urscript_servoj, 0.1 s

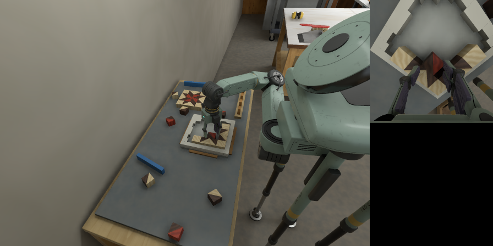R joints 98 105 -61 134 -59 99 98, 490 -129 942, 0 0 -100, -83 -56 0, 54. Torso joints 585. Base. Camera 457 563 1647, 17 -72 -68, -98 -17 -7
servoj([1.7060, 1.8332, -1.0671, 2.3368, -1.0274, 1.7308, 1.7168])
rq_move(140)
set_torso([0.585])
set_base([0.000, 0.000, 0.0000])

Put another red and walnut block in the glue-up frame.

servoj([1.6830, 1.8131, -1.0561, 2.3440, -1.0323, 1.7497, 1.3839])
